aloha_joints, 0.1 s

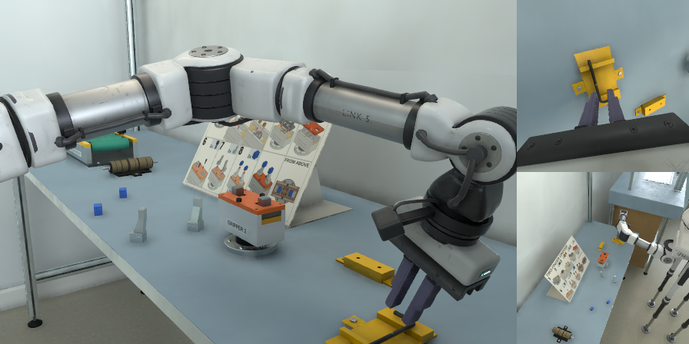R joints -5 102 100 84 -99 -103 102, 705 -263 850, -1 37 -93, -1 93 37, 17. Torso joints 549. Base. Camera 263 -594 1141, 55 80 -24, 82 -57 0
[-0.084, 1.786, 1.742, 1.470, -1.726, -1.802, 1.783, 0.15, 0.549, 0.000, 0.000, 0.000]

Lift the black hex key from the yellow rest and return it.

[-0.077, 1.776, 1.747, 1.465, -1.718, -1.797, 1.780, 0.12, 0.549, 0.000, 0.000, 0.000]
